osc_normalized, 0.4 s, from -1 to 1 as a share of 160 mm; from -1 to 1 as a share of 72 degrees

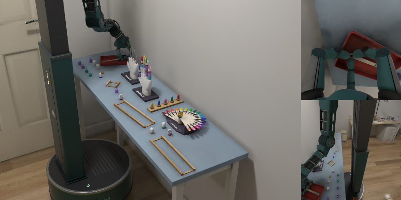R 357 216 794, 1 0 -100, -90 43 -1, 12, tips 0 -13 133, 13 8 136, -13 7 136. Base. Camera -599 -1942 1870, 41 76 -50, 88 -47 -1

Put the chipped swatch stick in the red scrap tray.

[0.000, -0.003, 0.001, 0.000, 0.000, 0.000, 0.66, 0.000, -0.040, 0.010, 0.029, 0.018, 0.002, -0.032, 0.022, 0.003, 0.000, 0.000, 0.000]
